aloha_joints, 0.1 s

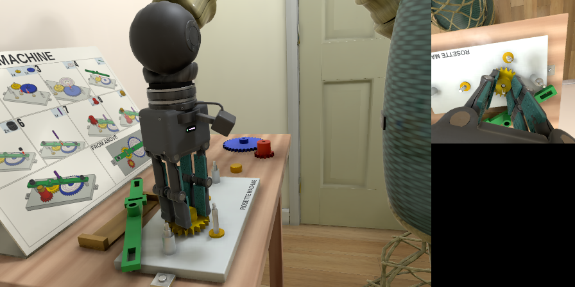R joints 137 -16 60 100 -39 -51 104, 483 337 46, 0 0 -100, 34 94 0, 27. Torso joints 440. Camera 272 726 268, 36 -89 -29, -93 -35 -8
[2.395, -0.275, 1.052, 1.750, -0.681, -0.891, 1.809, 0.24, 0.440]

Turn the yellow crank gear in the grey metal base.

[2.394, -0.274, 1.053, 1.752, -0.684, -0.890, 1.803, 0.34, 0.440]
